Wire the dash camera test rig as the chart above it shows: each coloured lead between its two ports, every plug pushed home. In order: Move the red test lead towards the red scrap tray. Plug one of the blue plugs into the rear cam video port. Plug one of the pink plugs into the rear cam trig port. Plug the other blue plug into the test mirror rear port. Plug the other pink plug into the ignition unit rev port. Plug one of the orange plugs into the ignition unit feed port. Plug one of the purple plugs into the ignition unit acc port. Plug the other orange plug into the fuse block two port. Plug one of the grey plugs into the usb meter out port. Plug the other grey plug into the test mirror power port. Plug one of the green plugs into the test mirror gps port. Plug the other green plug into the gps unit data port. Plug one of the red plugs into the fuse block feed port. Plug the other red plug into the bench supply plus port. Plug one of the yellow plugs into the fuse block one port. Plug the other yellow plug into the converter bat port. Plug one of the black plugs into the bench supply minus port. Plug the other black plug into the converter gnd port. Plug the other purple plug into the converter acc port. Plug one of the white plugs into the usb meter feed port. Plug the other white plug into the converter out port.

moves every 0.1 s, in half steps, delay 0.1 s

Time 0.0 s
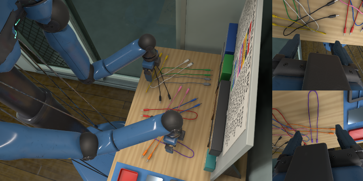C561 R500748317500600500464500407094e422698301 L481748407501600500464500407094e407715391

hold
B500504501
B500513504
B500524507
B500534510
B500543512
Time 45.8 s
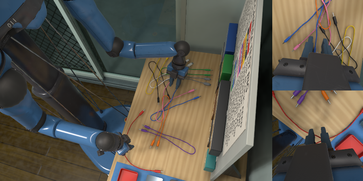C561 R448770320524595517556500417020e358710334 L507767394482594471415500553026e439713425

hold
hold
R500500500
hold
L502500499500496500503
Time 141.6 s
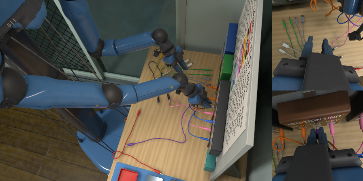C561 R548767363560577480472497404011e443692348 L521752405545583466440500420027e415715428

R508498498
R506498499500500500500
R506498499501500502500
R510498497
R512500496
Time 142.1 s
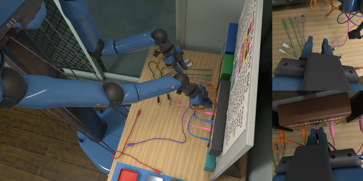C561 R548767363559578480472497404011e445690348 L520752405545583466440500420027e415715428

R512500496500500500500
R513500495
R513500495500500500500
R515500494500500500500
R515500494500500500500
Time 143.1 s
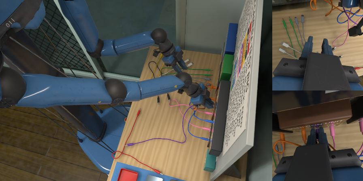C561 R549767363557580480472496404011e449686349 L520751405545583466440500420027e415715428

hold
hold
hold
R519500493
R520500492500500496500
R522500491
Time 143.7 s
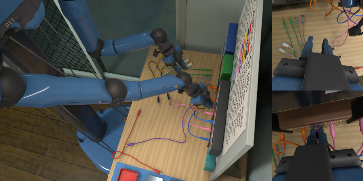C561 R549767363557580480472496404011e450685349 L520751405545582466440500420027e415715428

R527500491500500496500
R530500489
R507504496500500500500
R507502496499500498500
hold
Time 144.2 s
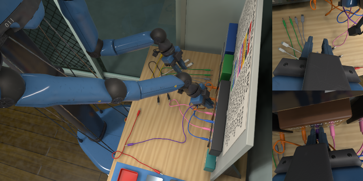C561 R549767363557580480471496404011e448688348 L521752405545583466440500420027e415715428

hold
hold
hold
R504504500500500500500
hold
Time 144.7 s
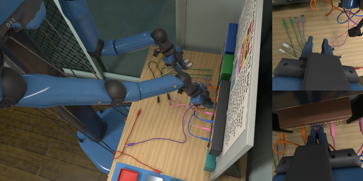C561 R549767363558579480471496404011e448688348 L520752405545583466440500420027e415715428

hold
hold
R504502500500500500517
R505500497
R507498496501500497500
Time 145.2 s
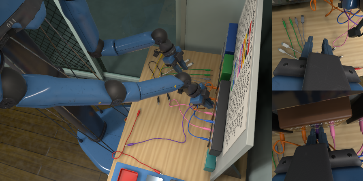C561 R549767363558579479471496404011e448688348 L520752405545583466440500420027e415715428

hold
hold
hold
hold
hold
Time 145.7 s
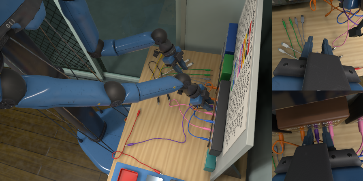C561 R549767362558579480471496404027e447688348 L520751405545583466440500420027e415715428

hold
hold
R505500504
R503500505
R498500505
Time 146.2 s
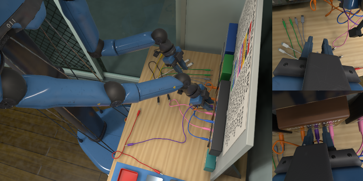C561 R549767362558579480471497404027e446689348 L521752405545583466440500420027e415715428

R496500505
R494500501
R496500500
hold
hold
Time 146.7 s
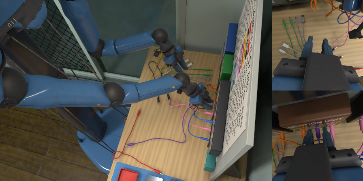C561 R548767363559578480471497404028e445690348 L521752405545583466440500420027e415715428

R500500500500500500472
hold
hold
hold
hold
hold
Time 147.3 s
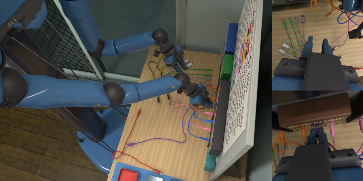C561 R548767363559578480471497404011e445690348 L521752405545583466440500420027e415715428

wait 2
R502498499
R505498497
R510498497
R515498494
R519496493
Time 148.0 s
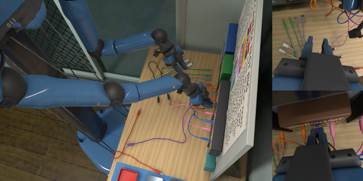C561 R549767363558579480471497404011e447688348 L520751405545583466440500420027e415715428

R520496494
R523496493
R527496491
R506504499500500500500
hold
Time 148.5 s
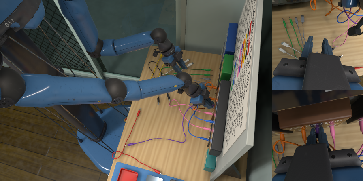C561 R549767363557580480471496404011e449686349 L519751406545582466440500420027e415715428

hold
hold
R507502496
hold
R504502500500500500500
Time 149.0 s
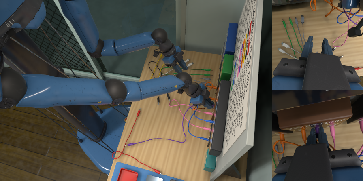C561 R549767363557580480471496404011e449686349 L520751405545583466440500420027e415715428

hold
hold
hold
hold
R503500501500500500500
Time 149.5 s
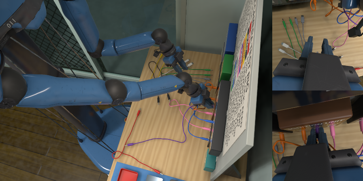C561 R549767363556580480471496404011e449686349 L520752405545583466440500420027e415715428

hold
hold
hold
R502502499500500500517
R504502498
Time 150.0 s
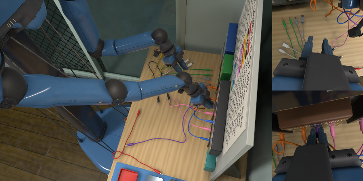C561 R549767363556580479471496404011e449686349 L520752405545583466440500420027e415715428

hold
R505502502501498497500
hold
R504502500
hold
